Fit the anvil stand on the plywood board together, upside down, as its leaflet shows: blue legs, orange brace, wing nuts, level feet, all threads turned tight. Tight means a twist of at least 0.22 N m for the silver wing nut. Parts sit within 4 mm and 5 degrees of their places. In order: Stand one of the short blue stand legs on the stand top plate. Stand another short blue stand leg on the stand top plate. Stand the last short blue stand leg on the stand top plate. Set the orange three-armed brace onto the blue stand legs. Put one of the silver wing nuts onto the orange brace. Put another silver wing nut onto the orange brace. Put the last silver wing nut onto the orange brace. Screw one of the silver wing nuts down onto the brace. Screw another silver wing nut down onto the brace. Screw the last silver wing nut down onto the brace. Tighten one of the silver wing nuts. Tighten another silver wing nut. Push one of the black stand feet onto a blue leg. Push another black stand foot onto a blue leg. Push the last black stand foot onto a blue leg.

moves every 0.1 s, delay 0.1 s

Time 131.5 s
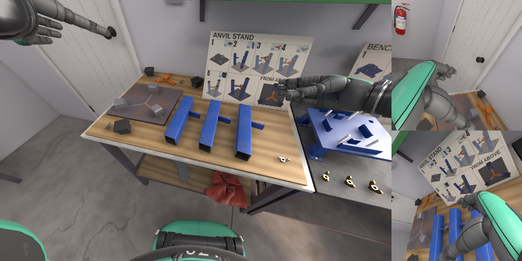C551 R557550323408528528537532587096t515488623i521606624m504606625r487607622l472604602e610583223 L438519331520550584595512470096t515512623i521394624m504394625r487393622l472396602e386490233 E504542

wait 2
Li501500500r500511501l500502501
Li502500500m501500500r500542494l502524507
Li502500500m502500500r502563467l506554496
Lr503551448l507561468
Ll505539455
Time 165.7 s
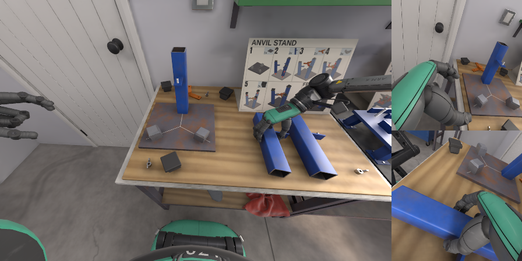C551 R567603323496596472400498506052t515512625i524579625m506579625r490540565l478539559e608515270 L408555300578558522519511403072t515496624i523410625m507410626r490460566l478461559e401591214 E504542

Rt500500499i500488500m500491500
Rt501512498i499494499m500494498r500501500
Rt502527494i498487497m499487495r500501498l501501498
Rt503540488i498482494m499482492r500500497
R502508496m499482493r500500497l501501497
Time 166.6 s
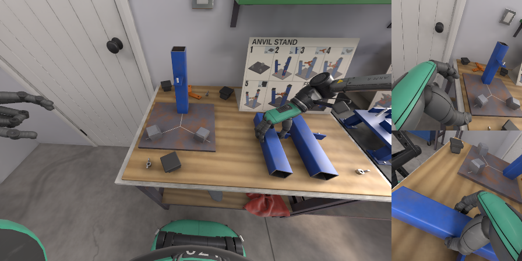C551 R567602321498595470400499505044t514515625i523574626m506574625r490540560l479540555e608513268 L408554300578558522519511402072t515496624i523410625m507410626r490460566l478461559e401591213 E504542

R500467500501501502500r500501497l500501498
R500468501504503504500
R501476500507506507500l500501498
R502484500510507509500
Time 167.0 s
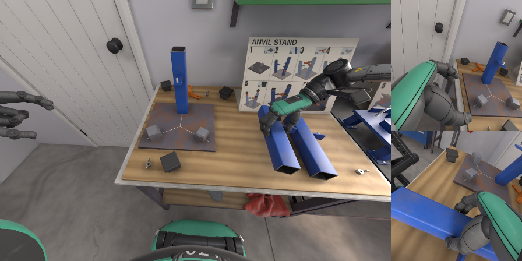C551 R567591321492596474400494508044t514515625i523574626m506574625r490541558l478541553e610510264 L408554300578558522519511402072t515496624i523410625m507410626r490460566l478461559e401591213 E504542

R503490499512508510500r499501499l500501498
R502491500513508511500
R500491500514508511500e520521470
R499489501514508510500t505542486r500501499
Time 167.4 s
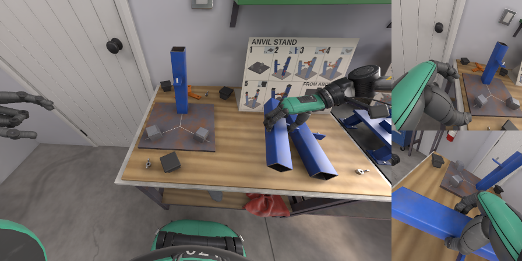C551 R567588322473596497405474518044t514515625i523573626m506573625r490542557l478542551e621516248 L408554300578558522519511402072t515496624i523410625m507410626r490460566l478461559e401591213 E504542

R498488501514509510500
R497488502514509510500
R497488502515508509500
R496487503515508509500
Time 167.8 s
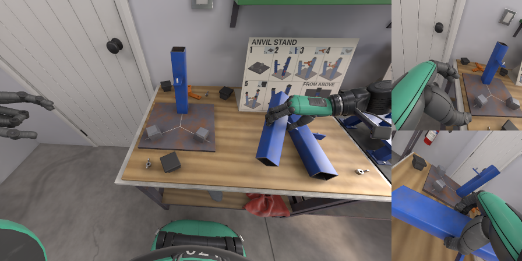C551 R566585324462591518412458522044t516514625i523573626m506573625r490542556l478542551e626523238 L408555300578558522519511402072t515496624i523410625m507410626r490460566l478461559e401591213 E504542

R495486503516508508500
R494485503516509508500
R494484504516509508500
R493483504515509507500t501543486i499481494r500501500
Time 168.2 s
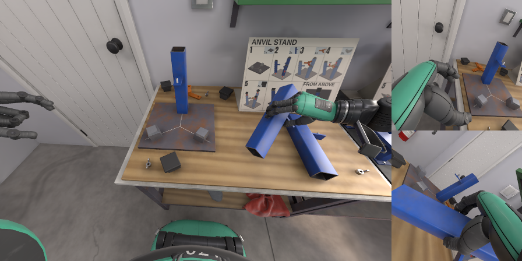C551 R564579327455578543421442521044t517514625i523573626m506572625r490542556l478542551e628533227 L408555300578558522519511402072t515496624i523410625m507410626r490460566l478461559e401591213 E504542

R492483505515509506500
R491483505516510505500
R490482505516510505500e499510492
R489481506516511505500e498509495
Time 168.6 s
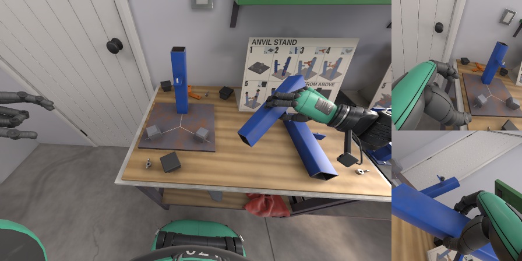C551 R561573330457561566430431518044t517513625i524572625m506571625r490543556l478542551e628540220 L408555300578558522519511402072t515496624i523410625m507410626r490460566l478461559e401591213 E504542

R487482507516512503500e497518496
R484481507516512502500t499544486i498483495m500484494e493537495
R480482507515512500500
R472481508514512498500
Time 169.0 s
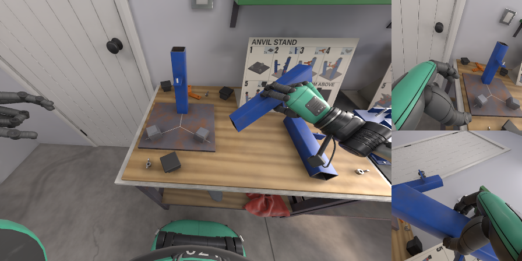C551 R556566334468543584435425514044t517513625i524572625m506571625r490543556l478542551e627549218 L408555300578558522519511402072t515496624i523410625m507410626r490460566l478461559e401591213 E504542

R464481509513511495500
R457482508511508492500
R450485507509505489500
R445488505507502486500
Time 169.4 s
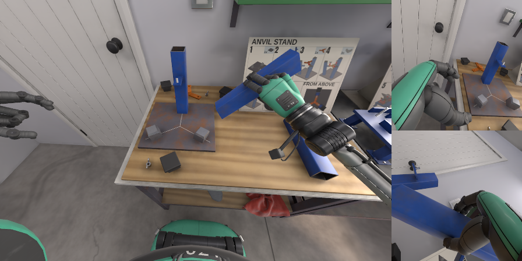C551 R538559340486530594429431512044t516513625i524572625m507571625r490543556l478542551e610582226 L408554300578558522519511402072t515496624i523410625m507410626r490460566l478461559e401591213 E504542

R443491502506498484500
R443493499505495484500
R444495497504493483500
R445495495503491483500
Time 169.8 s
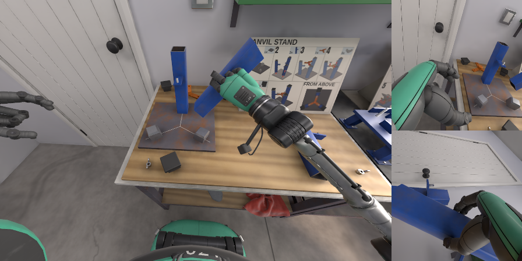C551 R514558341489528595414449505044t516513625i524572625m507572625r490543556l478542551e601586244 L408554300578558522519511402072t515496624i523410625m507410626r490460566l478461559e401591213 E504542

R447496494503489483500
R448497492504489484500
R449496490504488484500
R450495489504488484500
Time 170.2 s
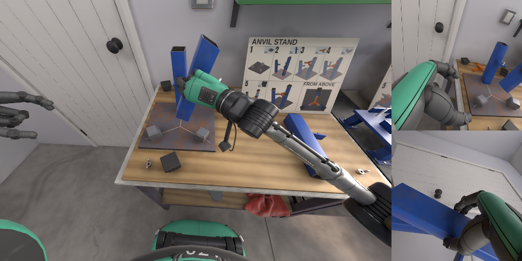C551 R491558338481528594405472489044t517513625i524572625m507572625r490543556l478542551e595579263 L408555300578558522519511402072t515496624i523410625m507410626r490460566l478461559e401591213 E504542

R451495488504488485500
R451495486504488485500
R452494484504487485500e471478533
R453494483504487485500e469477530
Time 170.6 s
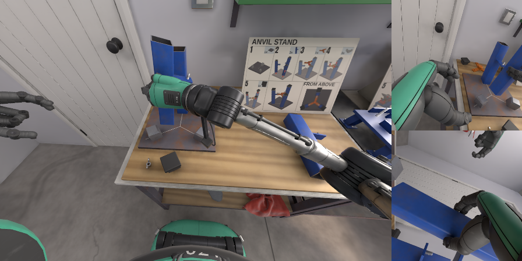C551 R470557332471528592404495472044t517514625i524573625m507572625r490543556l478542551e583571278 L408555300578558522519511402072t515496624i523410625m507410626r490460566l478461559e401591213 E504542

R454495481504488486500e468474528
R460496483504490488500t498543486i498481495m499482493
R470499486503492490500
R482502491502494493500
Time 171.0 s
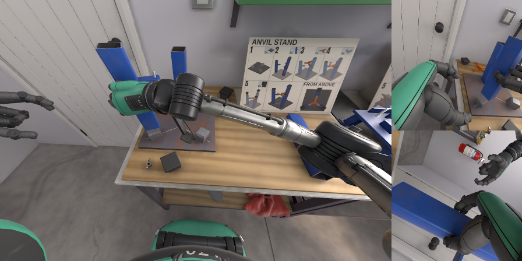C551 R453558326463530588411515458044t517515625i525574625m508573625r490543556l478542551e571562288 L408555300578558522519511402072t515496624i523410625m507410626r490460566l478461559e401591213 E504542

R492503495
R498501498
hold
hold
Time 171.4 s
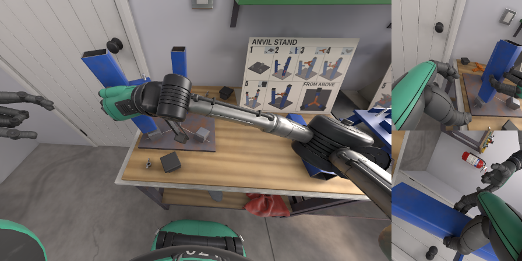C551 R450559325462531587412517456044t517515625i525574625m508574625r490543556l478542551e568561288 L408555300578558522519511402072t515496624i523410625m507410626r490460566l478461559e401591213 E504542

L500499499
hold
R501497498
R501496498
R501496498
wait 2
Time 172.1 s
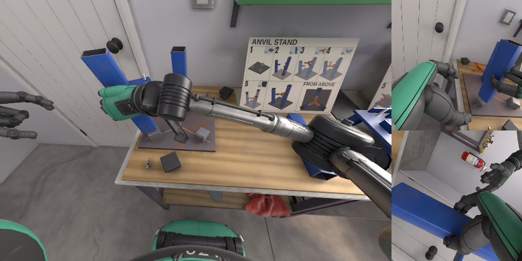C551 R450559324462531587412517456044t517515625i525574625m508574625r490543556l478542551e569561288 L408555300578558522519511402072t515496624i523410625m507410626r490460566l478461559e401591213 E504542

hold
R502500498502499500500
R503504497504499500500
R503508497506499501500
R503509497506499502500
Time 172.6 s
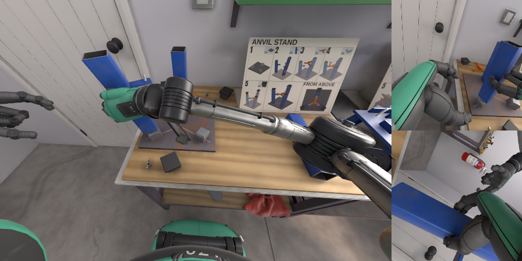C551 R451560324461529588412518455044t517515625i525574625m508574625r490543556l478542551e570562288 L408555300578558522519511402072t515496624i523410625m507410626r490460566l478461559e401591213 E504542

R503508497504499501500t497541486m498480492
R502505498
R502504499
R502506499
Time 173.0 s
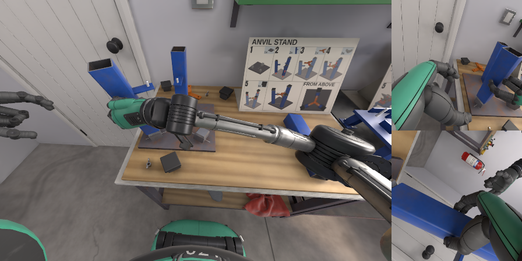C551 R451565324460523589413519455044t516515625i525574625m508574625r490543556l478542551e572566285 L408555300578558522519511402072t515496624i523410625m507410626r490460566l478461559e401591213 E504542

R502510500
R503514500
R504516500
R504515500
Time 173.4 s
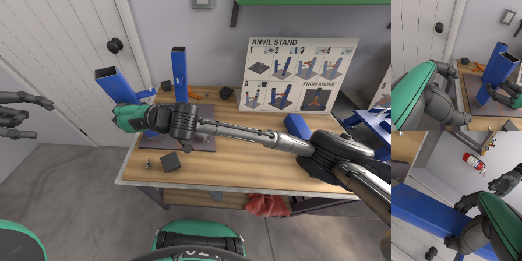C551 R452570324460523589413519455044t516515625i525574625m508574625r490543556l478542551e573568284 L408555300578558522519511402072t515496624i523410625m507410626r490460566l478461559e401591213 E504542

R503512500501500500500
R502508500
hold
R501499499
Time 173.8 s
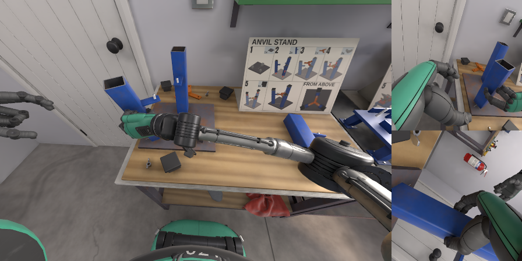C551 R453576325460522589413519455044t516515625i525574625m507574625r490543556l478542551e575572281 L408555300578558522519511402072t515496624i523410625m507410626r490460566l478461559e401591213 E504542

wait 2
R500500499t499522496i499490498m499489497
Rt501500500i500499500m500499500
Rt500499500i500501500m500501500
Rt500499500i500502500m500502500
Rt499500500i500502500m500502500
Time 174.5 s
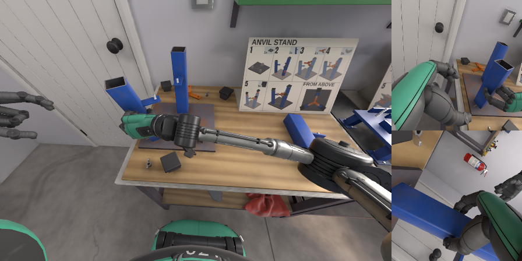C551 R453577325460522589413519455047t517512625i525575625m507575626r490543556l478542551e574572281 L408555300578558522519511402072t515496624i523410625m507410626r490460566l478461559e401591213 E504542

Rt499499500i500503500m500503500
Rt499494499i500508500m500507500r500498503l501498502
Rt499491499i499511500m499510499r500497504l500499503
Rt499494499i499507500r500498506l501498506
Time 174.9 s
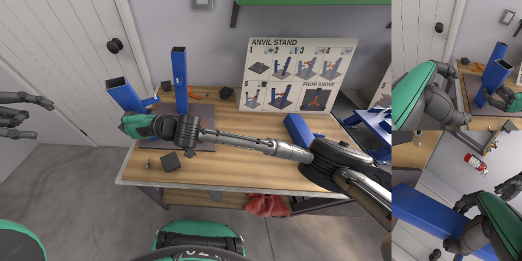C551 R453577325460522589413519455061t515507624i525584625m507583626r490541558l478541553e574572281 L408555300578558522519511402072t515496624i523410625m507410626r490460566l478461559e401591213 E504542

Rt500499500m499504500l500499504
Rt500502500
Rr500500502l500500502
R502499498499499500500t500499500i500503500m500502500r500500502
R503497495499497501500r500500502
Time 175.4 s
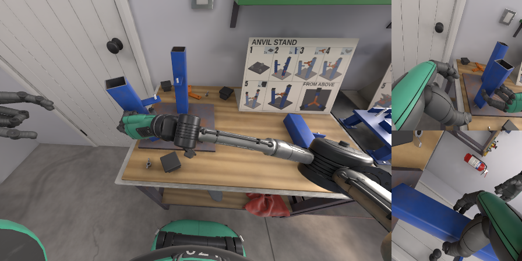C551 R453577325460522589413520455066t515506624i524586625m506587626r490540563l478540557e574572281 L408555300578558522519511402072t515496624i523410625m507410626r490460566l478461559e401591213 E504542

R507495490498494501500t500497501i500503500m500503500r500500502l500500501
R511494484497490502500
R520493483498489504500t500499500
R530495484500490508500m500501500l501500501
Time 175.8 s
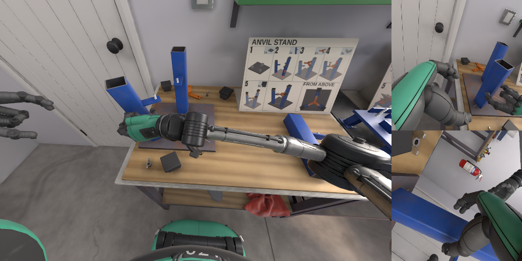C551 R456575320452524584417517447071t515503625i524590625m506589626r490540565l478540559e581567282 L408555300578558522519511402072t515496624i523410625m507410626r490460566l478461559e401591213 E504542

R540499487502492511500t500498500i500503500m500503500
R548502490504494512500
R553504490507494511500
R555504487509493509500
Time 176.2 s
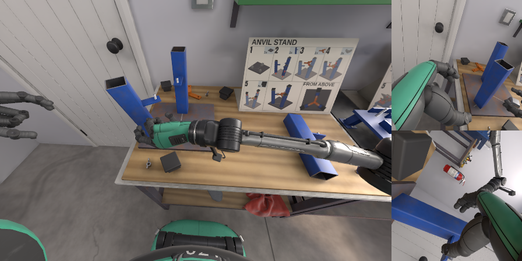C551 R474574314438512577423506437076t515501625i524592625m506592626r490540566l479540559e606557269 L408555300578558522519511402072t515496624i523410625m507410626r490460566l478461559e401591213 E504542

R556503486511492506500
R556503485512490502500
R556504485513489497500
R557504487514489493500
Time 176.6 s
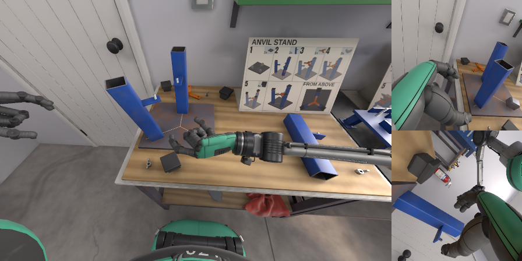C551 R495575308429496571429510430077t515501625i524593625m506593625r490540566l479540559e618542259 L408555300578558522519511402072t515496624i523410625m507410626r490460566l478461559e401591213 E504542

R557504491514489490500
R556505495515489488500e514494457
R556505498516490485500e510504457
R558505502516491483500
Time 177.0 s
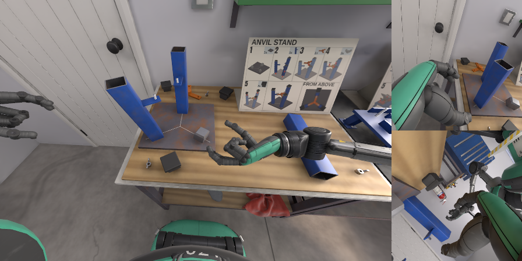C551 R522576303417492556446538425077t515501625i524593625m506593625r490540566l479540559e627535236 L408555300578558522519511402072t515496624i523410625m507410626r490460566l478461559e401591213 E504542

R558503507516492482500
R557499510516493482500
R557497512516494481500
R557496514517494479500
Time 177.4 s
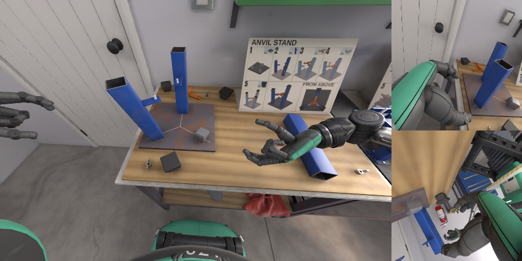C551 R547577306411502545467567433077t515501625i524593625m506593625r490540566l479540559e628536225 L408555300578558522519511402072t515496624i523410625m507410626r490460566l478461559e401591213 E504542

R555494515516493478500
R553493515515493477500
R550494516513492476500
R546495515511491475500
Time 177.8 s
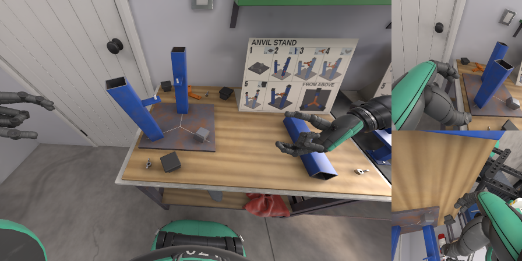C551 R567576311410518539494585447077t515501625i524593625m506593625r490540566l479540559e629535223 L408555300578558522519511403072t515496624i523410625m507410626r490460566l478461559e401591213 E504542

R540497513509491473500
R535500512507491472500
R530502510505491472500
R526505508502491472500
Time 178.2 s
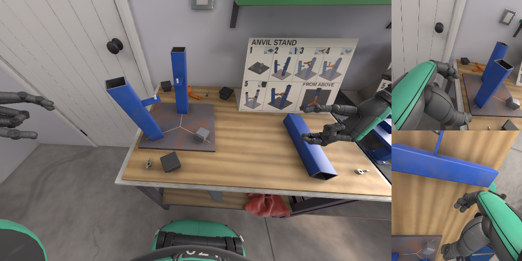C551 R587576316419550531538585463077t515501625i524593625m506593625r490540566l479540559e628533228 L408555300578558522519511403072t515496624i523410625m507410626r490460566l478461559e401591213 E504542

R521507506500491471500
R518509505500491471500
R515510503499491471500e499493515
R512510501499491472500e498492517
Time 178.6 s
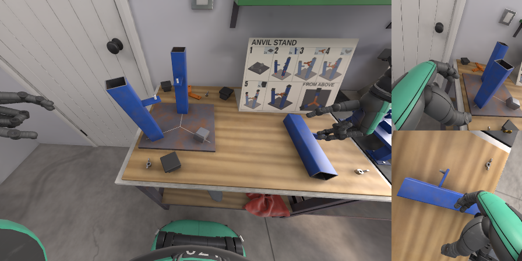C551 R596580318442579521573561471077t515501625i524593625m506593625r490540566l479540560e627530234 L408555300578558522519511402072t515496624i523410625m507410626r490460566l478461559e401591213 E504542

R509510501499491472500
R506512500499490472500
R502512499500489473500
R499510498501490476500
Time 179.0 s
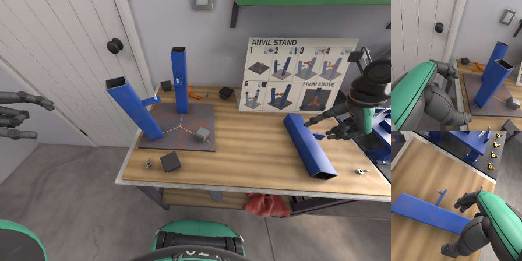C551 R601586318476596514595526483077t515501625i524593625m506593625r490540566l479540560e626529240 L408555300578558522519511402072t515496624i523410625m507410626r490460566l478461559e401591213 E504542

R498508498501492481500
R499506499501494487500
R499504499500496492500
hold
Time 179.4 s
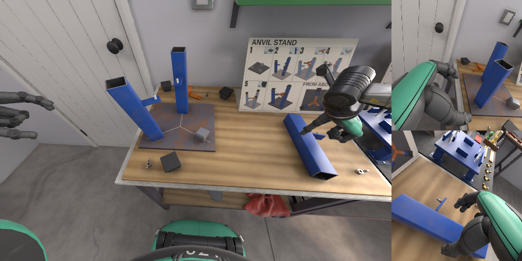C551 R601589317499599514600501494077t515501625i524593625m506593625r490540566l479540560e625529244 L408555300578558522519511402072t515496624i523410625m507410626r490460566l478461559e401591213 E504542

hold
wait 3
R500501501
hold
hold
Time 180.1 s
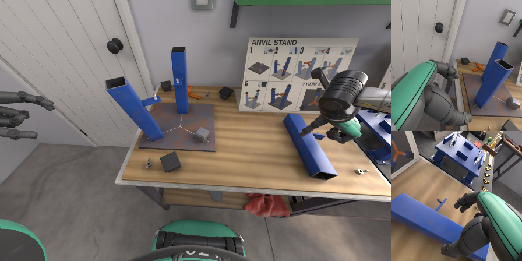C551 R601590317501599514600500495077t515501625i524593625m506593625r490540566l479540560e625529245 L408555300578558522519511402072t515496624i523410625m507410626r490460566l478461559e401591213 E504542

hold
R500505501t500501500i500499500m500499500
R500511502t500507501i499496501m500496500r500500499l500500499
R500519504500501500500t500501500i500499500m500499500r500500501l500499500
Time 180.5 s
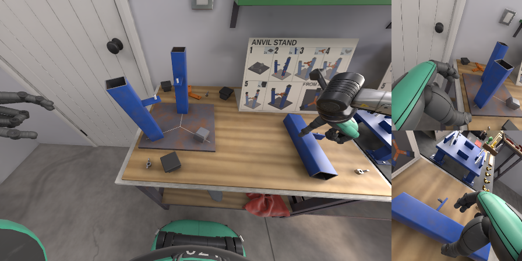C551 R601592318501599514600500495076t515501625i524592625m506592626r490540566l479540559e625529245 L408555300578558522519511403072t515496624i523410625m507410626r490460566l478461559e401591213 E504542

R500525505t500509500i500495500m500496499r500500499l500500499
R500527504t500498499i500500499m500498499r500500501l500500501
R500524503t500499500m500499500e498501507
R501517502t500505500i500496500m500495500r500500499l500500499
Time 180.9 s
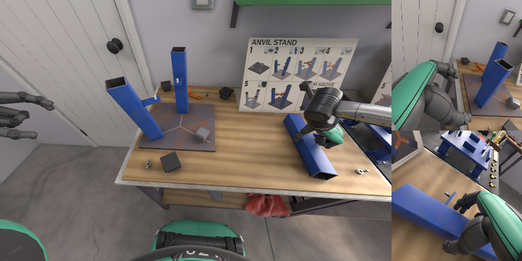C551 R601602319501599513600500494067t515506625i524589625m506588625r490540566l479539559e623531249 L408555300578558522519511402072t515496624i523410625m507410626r490460566l478461559e401591213 E504542

R500510502t500501500i500498501m500499501r499500500l500499500
Rt500504500i500496500m500498500r500500499l500500499
Rt501514499i500492500m500493499r500500498l500500498
R500506501t502528496i499485499m500485498r500500497l501500497
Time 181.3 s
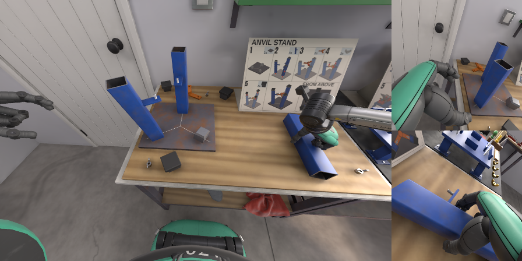C551 R602604320502599514600499494062t515509625i524585626m506586625r490540566l478539559e623531251 L408554300578558522519511403072t515496624i523410625m507410626r490460566l478461559e401591214 E504542

Rt503539489i499479497m500479495r500500497l501501497
Rt503535489i499482497m500483496r500500497
Rt503538487i498479495m499481495r500500497l501501498
Rm499481495r500500497l500500498
R500503500l500500498
R500499500r500500497l500500498
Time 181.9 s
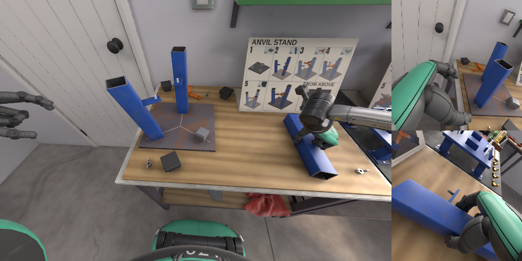C551 R602604320502599513600499494044t515518624i523577625m506576624r490541563l479540555e623530251 L408554300578558522519511403072t515496624i523410625m507410626r490460566l478461559e401591214 E504542

R500491500
R500480500r500500497l500501498
R498470501502501501500
R495464500502502503500r500501497
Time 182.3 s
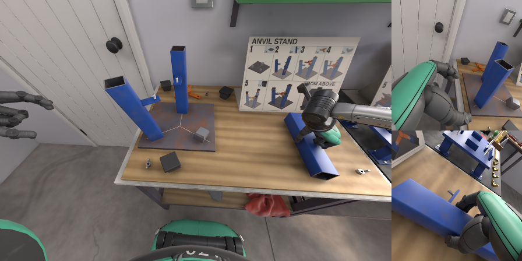C551 R601602320501599513600500494044t515518624i523577625m506577625r490541560l479540553e623530249 L408554300578558522519511402072t515496624i523410625m507410626r490460566l478461559e401591213 E504542

R490471499501504506500
R486481499502507509500
R482491499502509512500r500501498l500501499
R479496499502510514500
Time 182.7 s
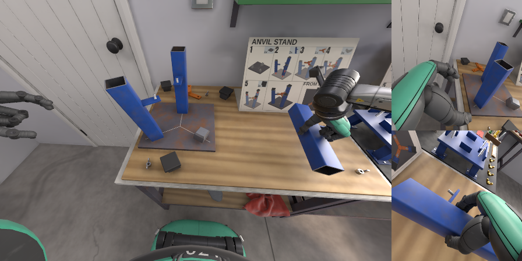C551 R597592320493599516599509488044t515518624i523577625m506577625r490542557l478541552e623528247 L408554300578558522519511402072t515496624i523410625m507410626r490460566l478461559e401591213 E504542

R477498498503511515500
R477499498503511515500
R476498498502511515500
R476497498502511516500
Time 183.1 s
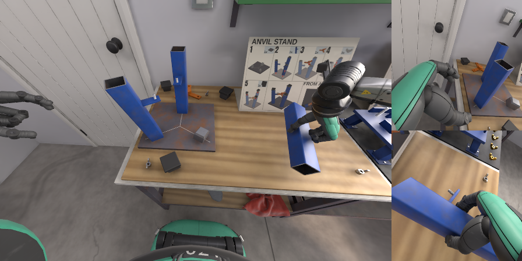C551 R586592320473593523590533472044t515518624i523577625m506577625r490543556l478542551e623529248 L408554300578558522519511402072t515496624i523410625m507410626r490460566l478461559e401591213 E504542

R475495498501511516500e500498499
R474493496499510516500m500480493e500497499
R472490496499510516500e499498501
R472490495498511516500e499499501
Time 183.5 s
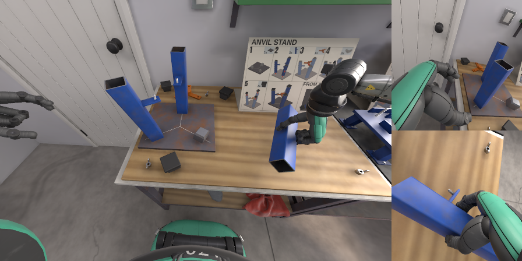C551 R574591319456585529574553458044t515519624i523577625m506577625r490543556l478542551e623529247 L408555300578558522519511402072t515496624i523410625m507410626r490460566l478461559e401591213 E504542

R471489496498511516500
R471488496497510516500
R471487495497510516500
R471485494496510516500
